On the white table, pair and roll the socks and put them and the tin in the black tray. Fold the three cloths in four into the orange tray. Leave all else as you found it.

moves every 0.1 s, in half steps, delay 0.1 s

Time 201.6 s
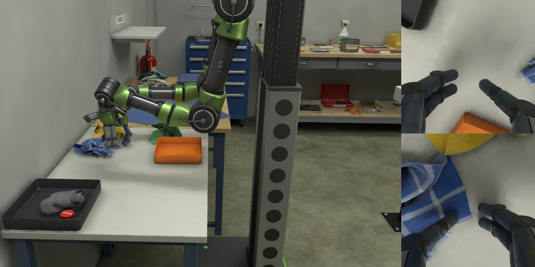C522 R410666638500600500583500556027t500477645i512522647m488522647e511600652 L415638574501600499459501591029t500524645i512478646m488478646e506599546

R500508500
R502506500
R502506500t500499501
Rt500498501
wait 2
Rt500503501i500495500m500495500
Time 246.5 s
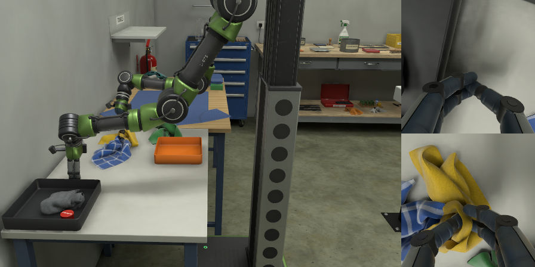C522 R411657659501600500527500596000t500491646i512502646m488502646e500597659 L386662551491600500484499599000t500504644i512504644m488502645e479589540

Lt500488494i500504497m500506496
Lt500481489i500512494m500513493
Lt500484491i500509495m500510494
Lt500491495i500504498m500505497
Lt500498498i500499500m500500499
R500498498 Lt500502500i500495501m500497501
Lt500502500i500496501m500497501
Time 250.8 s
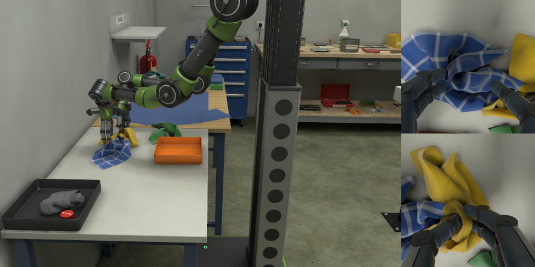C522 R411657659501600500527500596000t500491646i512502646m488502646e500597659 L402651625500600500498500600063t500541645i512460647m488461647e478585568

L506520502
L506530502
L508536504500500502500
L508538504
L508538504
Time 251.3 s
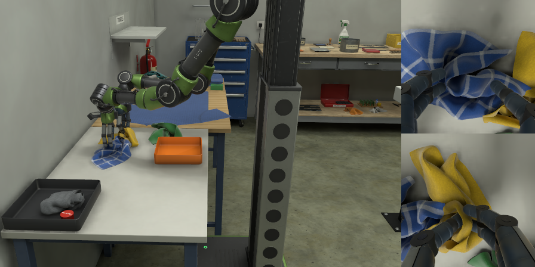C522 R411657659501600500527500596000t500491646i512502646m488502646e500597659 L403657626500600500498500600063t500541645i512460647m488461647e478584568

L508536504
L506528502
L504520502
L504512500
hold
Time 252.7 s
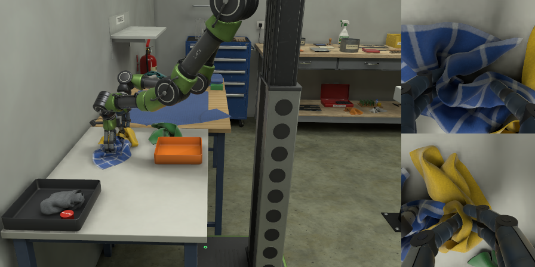C522 R411657659501600500527500596000t500491646i512502646m488502646e500597659 L404664627500600500498500600062t500541645i512462647m488461646e477583569

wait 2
Lt500495500i500505500m500505500
hold
Lt500495500i500505500m500505500
Lt500495500i500505500m500505500
Lt500495500i500505500m500505500
Lt500495500i500505500m500505500
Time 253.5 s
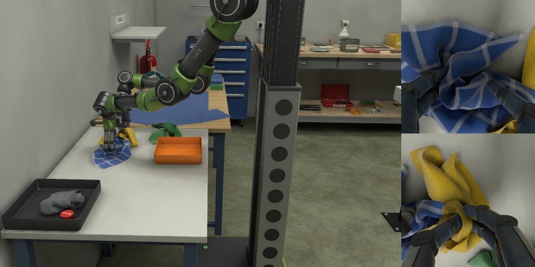C522 R411657659501600500527500596000t500491646i512502646m488502646e500597659 L404664627500600500498500600052t500535645i512467647m488466647e477583569

Lt500495500i500505500m500505500
Lt500495500i500505500m500505500
Lt500495500i500505500m500505500
Lt500495500i500505500m500505500
Lt500495500i500505500m500505500
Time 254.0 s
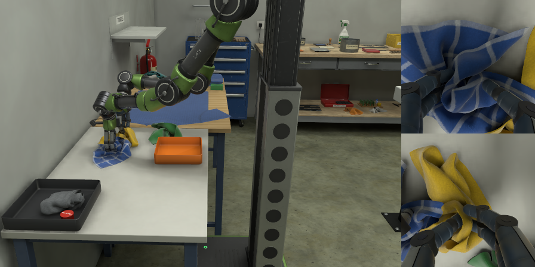C522 R411657659501600500527500596000t500491646i512502646m488502646e500597659 L404664627500600500498500600038t500528645i512474647m488473647e477583569

Lt500495500i500505500m500505500
Lt500495500i500505500m500506500
Lt500495500i500505500m500506500
Lt500495500i500505500m500506500
Lt500495500i500505500m500506500
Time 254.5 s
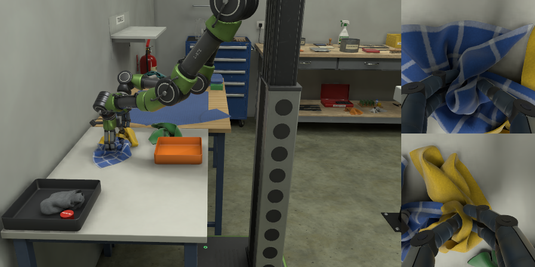C522 R411657659501600500527500596000t500491646i512502646m488502646e500597659 L404664627500600500498500600022t500521645i512481647m488481647e477583569

Lt500495500i500505500m500506500
Lt500495500i500505500m500506500
Lt500495500i500506500m500506500
Lt500494500i500506500m500507500
Lt500494499i500506499m500507499
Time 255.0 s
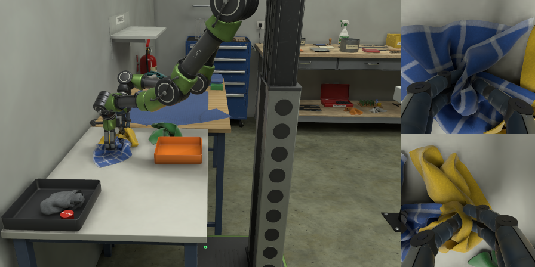C522 R411657659501600500527500596000t500491646i512502646m488502646e500597659 L404664627500600500498500600011t500516646i512487647m488487647e477583569

Lt500493499i500506499m500507499
Lt500498499i500506499m500508499
Li500506500
Li500507500m500509499
Li500507499
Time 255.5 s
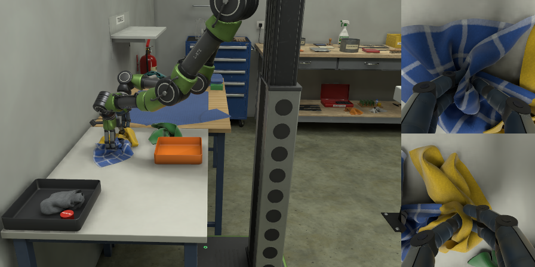C522 R411657659501600500527500596000t500491646i512502646m488502646e500597659 L404664627500600500498500600006t500515647i512492647m488492648e477583569

Lt500491497i500506497m500507497
Lt500480491i500513493m500515492
Lt500470485i500520488m500522487
Lt500469483i500522487m500524486
hold
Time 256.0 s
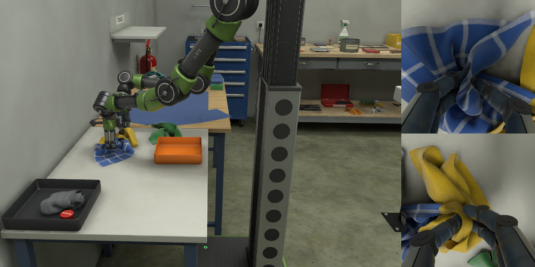C522 R411657659501600500527500596000t500491646i512502646m488502646e500597659 L404664627500600500498500600002t500514646i512495647m488495648e477583569

hold
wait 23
R502496500 L502498498
R500494500 L502494496
R500488500500498502500 L504486492
R500482498500496502500 L504476488
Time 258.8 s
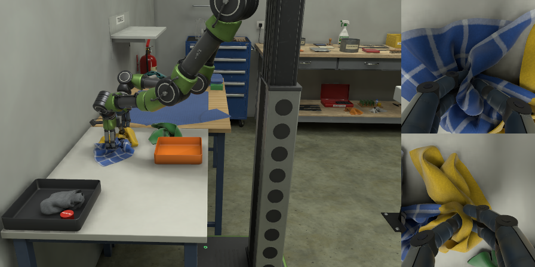C522 R411657659501600500527500596000t500491646i512502646m488502646e500597659 L404663626500600500498500600001t500514646i512496647m488495648e478584569

R500476498500492502500 L504468486
R500474498500492500500 L504462486i500521488
R498472498500492500500 L506460484498502500500
R498472498502492500500 L506460484
R496472500502490500500 L504460482
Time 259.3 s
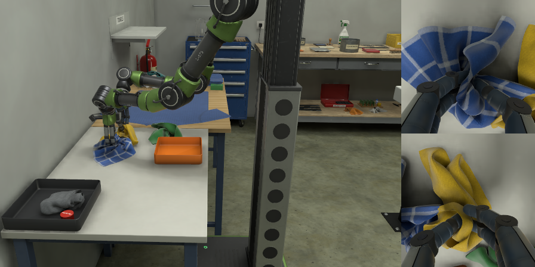C522 R410652659500600500521500598000t500491646i512502646m488502646e499597659 L404656624499600500499500600001t500514646i512496647m488495648e481587567

R496472500502490500500 L504462480
R496472500500490500500 L506464478
R496472500500488500500 L506464476
R494472500500488500500 L506464474
R494474502502488500500 L503466472
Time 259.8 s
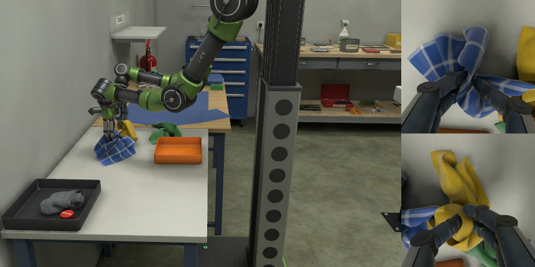C522 R409647658500600499514501599000t500490646i512502646m488502646e497596659 L405649621499600500499500600001t500514646i512497646m488496648e483588565

R494474502502488500500 L503468472
R494476504502490500500 L503472472
R496482504 L504478476
R498488506502496500500
L502494486i500517490
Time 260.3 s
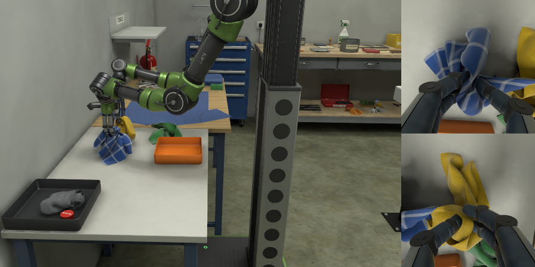C522 R407643657500600499506501600000t500490647i512501646m488502646e494595660 L405643617499600501499499600002t500517646i512500645m488496648e485590563

hold
hold
hold
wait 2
R502508512 L502492482
R502518516 L502482474
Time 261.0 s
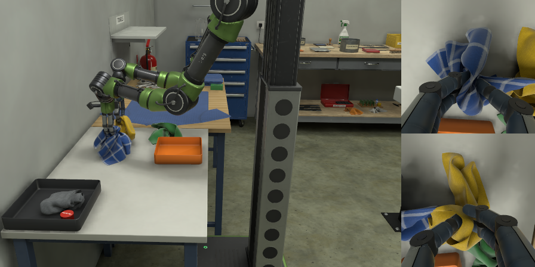C522 R407642657500600499504501600000t500490647i512501646m488502646e493595660 L405642617499600501499499600002t500517646i512500645m488496648e485590562

R502528516 L502472474
R502526516 L502474478
R502502516 L502498480t500464482
R502472516 L500528478
R502448514 L500552482m500520488
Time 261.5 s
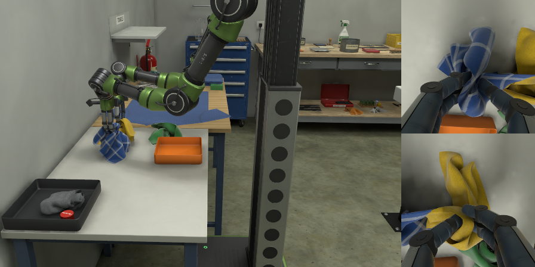C522 R407645658500600498504502600000t500489647i512500646m488501646e493595660 L406639615499600501499499600004t500521648i512502645m488498647e485590562

R504444512 L498556484
R516468512 L488534482
R528496513 L476506478
R532516515 L472486479
R526520516 L478480478t500462481
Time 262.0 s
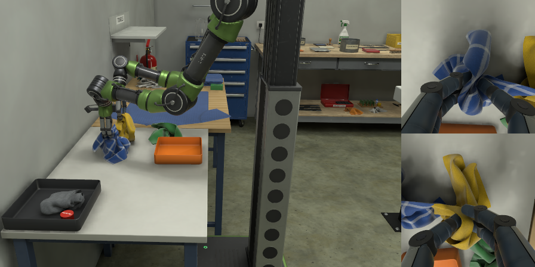C522 R411640658500600499504501600000t500488647i512499646m488501646e496596660 L402644615500600502500498600005t500522648i512503644m488498647e483589562

R498514518 L504486476
R472508521 L531494471
R452502519 L550500475
R452498517 L550502481
R482498518 L522504480
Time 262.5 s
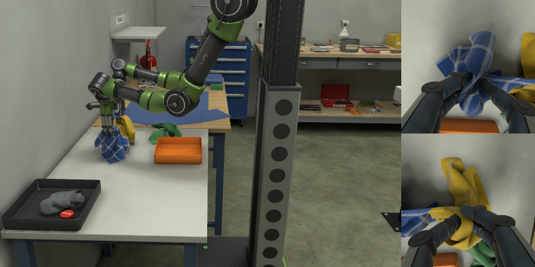C522 R405642658501600498503502600000t500487647i512498645m488500646e491594661 L407641614499600502499497600004t500523648i512504644m488499646e487592560

R512496520 L490506474494498498500
R524496522 L479504472
hold
hold
Ri500485490 Li500512492
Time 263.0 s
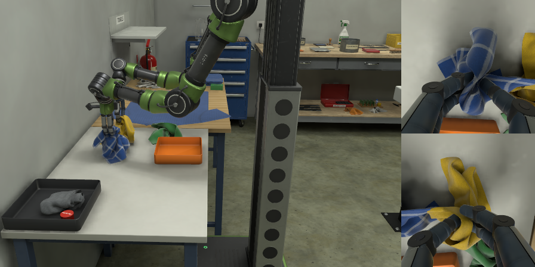C522 R408642659500600498503502600000t500486647i512497645m488500646e493595660 L406641613499600503499497600005t500525648i512504644m488500646e486591560

hold
hold
hold
hold
hold
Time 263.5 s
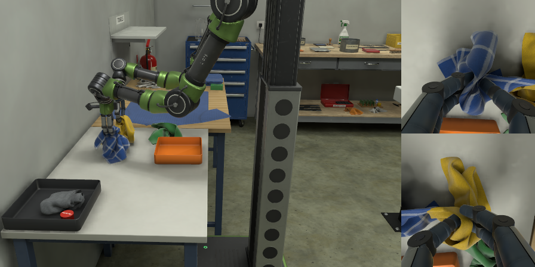C522 R408642659500600498503502600000t500486647i512497645m488500646e493595660 L406641613500600503499497600005t500525648i512504643m488500646e486591560

hold
hold
hold
R500498520 L500506476
R500498524 L500506474
R500498526 L501504472
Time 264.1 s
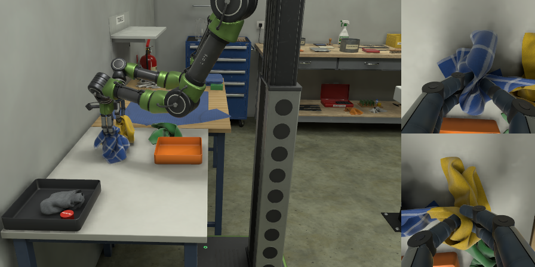C522 R408642659500600498503502600000t500486647i512497645m488500646e493595661 L405642613500600503499497600005t500525648i512505643m488500646e486591560

R501498528 L501504470
R503498528 L501504470
R503496528t500538479 L501504468
R502496524 L502502474m500514491
R500496524 L502504474i500509494
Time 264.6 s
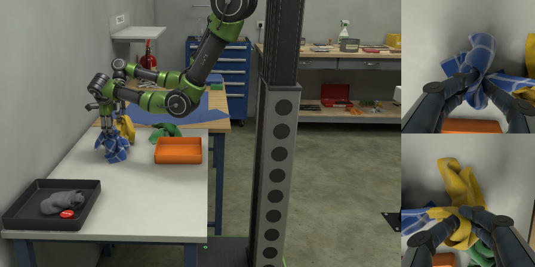C522 R408642661500600498503502600000t500485648i512496644m488499645e493595661 L405642611500600502499498600001t500523648i512507642m488504644e486591559

R500498524
hold
L502506476
hold
R502498496500500500500 L502500496498500500500
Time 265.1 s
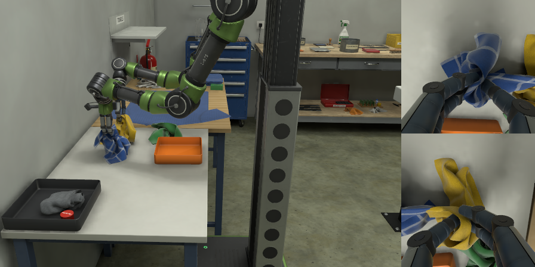C522 R408642663500600498504502600000t500485648i512496644m488499645e492594662 L406641610499600503499497600001t500524647i512506642m488504644e487591559

R502498496
hold
hold
hold
hold
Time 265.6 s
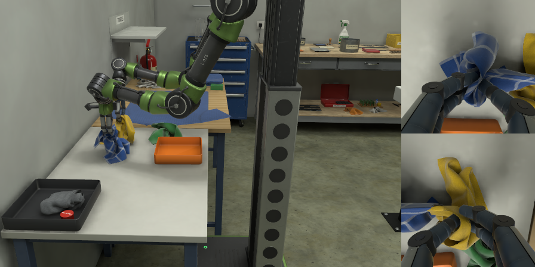C522 R408642661500600497502503600000t500486648i512496644m488499645e492594661 L405641611499600504500496600000t500521647i512505643m488503644e486591559

hold
hold
hold
R502498506 L502500494
R502498504 L502500496
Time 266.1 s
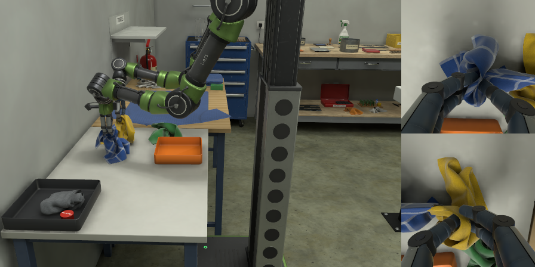C522 R408642661500600497503503600000t500486648i512496644m488499645e492594661 L405641611499600504500496600000t500521647i512505643m488503644e486591559

R502498500 L500500500496498498500
R502498498504504500500 L500502506494498498500
R500498494 L500502510
R500500492504504500500 L502502514494498500500
R502500490t500535480 L502500516t500465482
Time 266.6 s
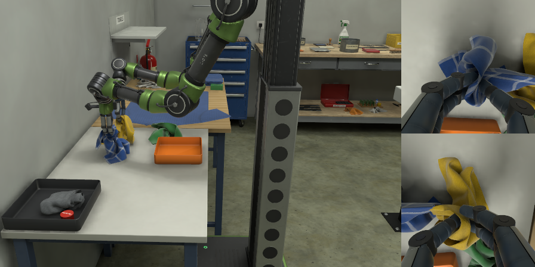C522 R407642660500600498504502600000t500487647i512497644m488499645e493595661 L405641613500600502499498600000t500519647i512504643m488502645e485591560

R502498490504504500500 L502502516496498500500
R502498488 L502500518496498500500i500514492
R502498488504502500500 L500500516
R502500490 L500500514
R502498492 L502500508498500500500
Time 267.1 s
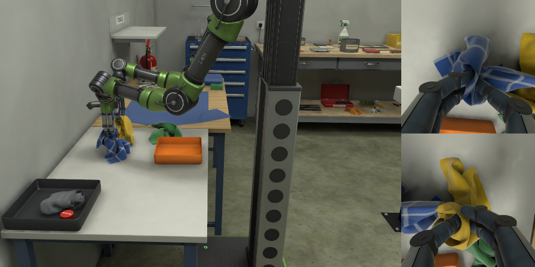C522 R407642658500600500505500600000t500489647i512499644m488500645e493595660 L405642616500600499498501600000t500515646i512501644m488501645e484590563

L502498506
R502498496
hold
hold
L502498498
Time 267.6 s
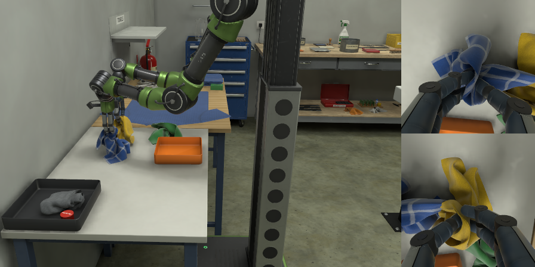C522 R407642657500600501505499600000t500489647i512499644m488500645e493595659 L405642618500600498498502600000t500515646i512501644m488501645e484589563

hold
hold
hold
hold
R504498498
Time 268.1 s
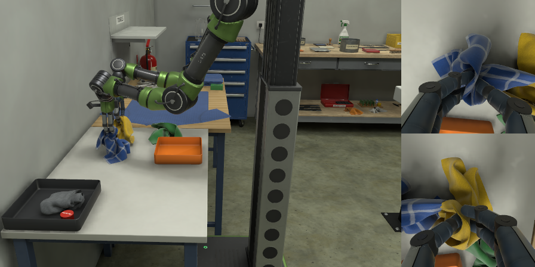C522 R407642657500600501505499600000t500489647i512499644m488500645e493595659 L405642618500600498498502600000t500515646i512501644m488501645e484589563

hold
hold
R502498498
hold
hold
hold
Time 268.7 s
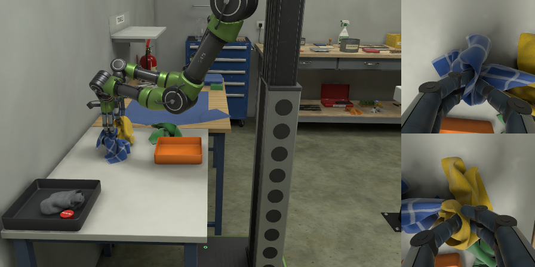C522 R407642657500600501505499600000t500489647i512499644m488500645e493595659 L405642618500600498498502600000t500515646i512501644m488501645e484589563

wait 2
R502498496 L502500496
R500500490500502502500 L500502490
R500504478 L498504478500498500500
R497508466500504500500 L495508466502496500500
R497510454 L493512456
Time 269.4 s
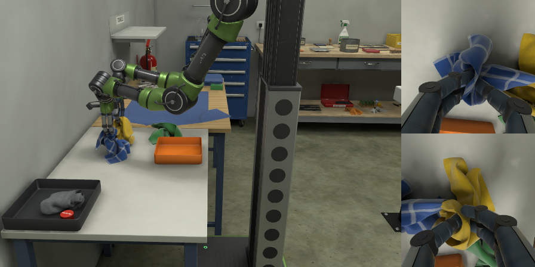C522 R407643654500600501507499600000t500490647i512499644m488500645e494595658 L405642615500600499497501600000t500515646i512501644m488501645e484589562

R495512448500504500500 L491514448502496500500
R495512444500504502500 L491516446500496500500
R495514444500504502500 L491514444500496500500
R495514446500504502500 L491516446500496500500
R495514446498504502500 L491516448502496500500
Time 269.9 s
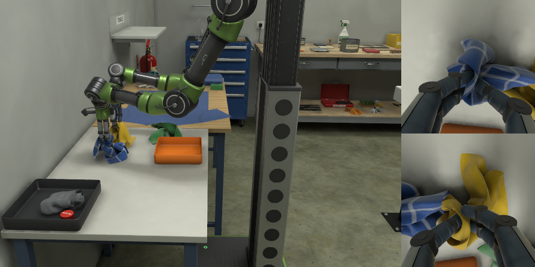C522 R406646643500600501510499600000t500490647i512499644m488500645e494595655 L402646604500600499494501600000t500515646i512501644m488501645e485591558

R493518448498504500500 L491520450500496500500
R493522448498504500500 L491524450500496500500
R491524450500504500500 L491526450500496500500
R493526452500504502500 L489526450500494500500
R493526452500504502500 L491526452
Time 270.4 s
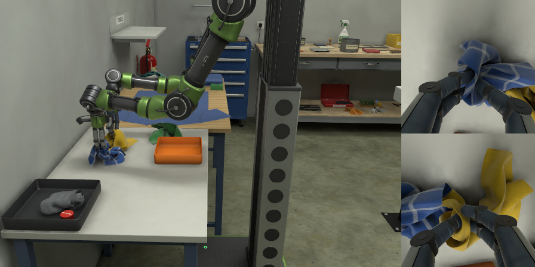C522 R404650633500600500512500599000t500490647i512499644m488500645e493595653 L400651595501600500491500600000t500515646i512501644m488501645e485591555

R493528454500504500500 L491526454500496502500
R491526456500504500500 L491526456500496502500
R491522460500504500500 L491524460
R493516470 L493516470500496500500
R498510482 L498510480
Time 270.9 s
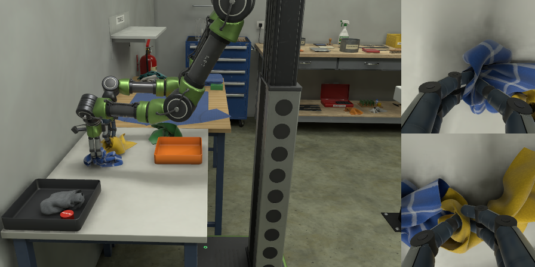C522 R402656624500600501515499599000t500490647i512499644m488500645e491594650 L398656585500600500488500599000t500515646i512501644m488501645e485592551

hold
R502500496 L502500496
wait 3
Rt500529483i500487493m500486491 Lt500472486i500512493m500514492
Rt500513492i500501499m500500497 Lt500486493i500498499m500499498
Rt500493498i500515502m500514501 Lt500503498i500482502m500483501
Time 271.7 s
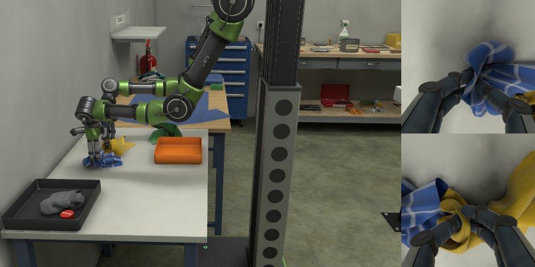C522 R401657622500600500515500599000t500490647i512499644m488501645e490594649 L398657583500600500487500599000t500515646i512500644m488500645e485592551

Rt500486499i500522503m500521502 Lt500510499i500478502m500479501
Rt500483500i500524503m500523502 Lt500513501i500478502m500478501
Rt500489500i500515501m500514501 Li500488501m500487501
Rt500496500i500506500m500505500 Lt500503501i500496501m500495501
hold
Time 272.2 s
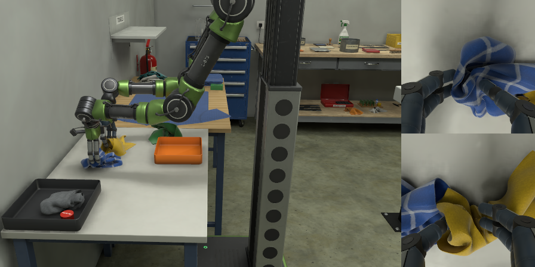C522 R401657622500600501515500599032t500475645i512524647m488524647e490594649 L398657583500600500487500599031t500525645i512476647m488477646e485592551

Ri500499500 Lt500499500i500501500
Rt500504499i500497499m500497499
Rt500507498i500494499m500494499
Rm500495499
hold
Rt500501500
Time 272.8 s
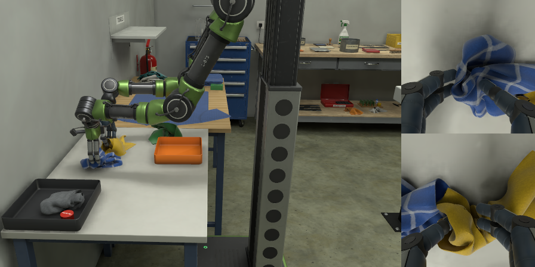C522 R401657622500600501515500599021t500481644i512519646m488519646e490594649 L398657583500600500487500599030t500524646i512477647m488477647e485592551

R502496500t500494502i500504501m500504501
R502494500t500494502i500505501 L502496500
R502486500m500504501 L502494500
R502476500 L502490500
R502466500 L502488500
R504462500500502500500 L502486500
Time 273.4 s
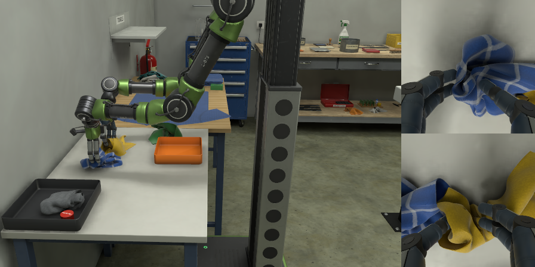C522 R401655622500600500515500599029t500476645i512523646m488522646e490594649 L398657583500600500487500599030t500524646i512477647m488477647e485592551

R506458508 L502486500
R510452518500502500500 L502486500
R517448534500504500500 L502486500
R523444548498504500500 L502484500
R527448560498508500500 L502484500
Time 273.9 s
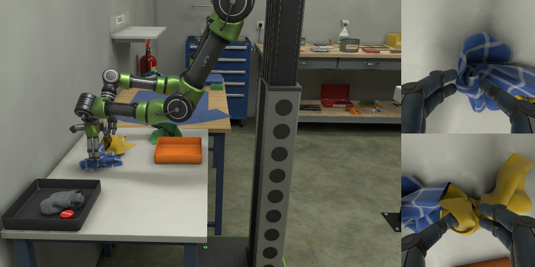C522 R403645626499600500517500599030t500476646i512523646m488522646e493595651 L398654583500600500487500599030t500524646i512477647m488477647e485592550

R529458567500510500500 L502486500
R531472575500514500500 L502486500
R533486579500516498500 L502486500
R534494581500518498500 L502484500
R534496583500518500500 L502486500
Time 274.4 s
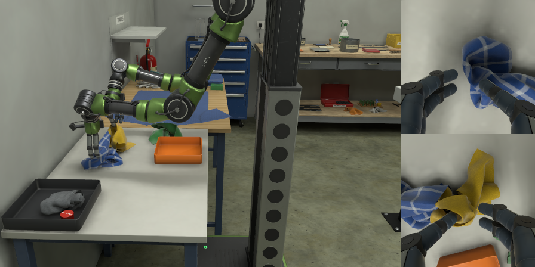C522 R408638639499600499525501597030t500476646i512523646m488522646e499597654 L398651583500600500487500599030t500524646i512477647m488477647e485592550

R534496583502518500500 L502484500
R534496583502518500500 L502482500
R534498583502518500500 L504478498
R534498583500518500500 L506476498
R534498583500518500500 L508472496500498500500
